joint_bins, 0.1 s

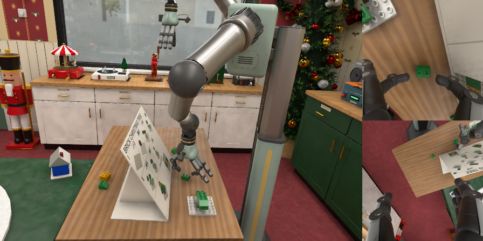R joints 138 19 -105 115 -71 42 97, 410 -37 526, 0 0 -100, 0 100 0, 126, tips 0 -75 145, 23 74 147, 0 74 147, -23 74 147. L joints 45 64 -106 122 -45 -43 -58, 225 277 31, -1 -1 -100, 98 -18 0, 48, tips 0 34 129, 23 -101 131, 0 -32 130, -23 -103 129. Torso joints 864. Base. Camera 64 1168 621, 20 -91 -36, -97 -24 6

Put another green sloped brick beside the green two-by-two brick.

128 128 128 128 128 128 128 255 128 128 128 128 128 128 128 128 128 128 128 128 127 128 128 127 129 128 127 98 128 128 128 128 128 128 128 128 128 128 128 128 128 128 128 128
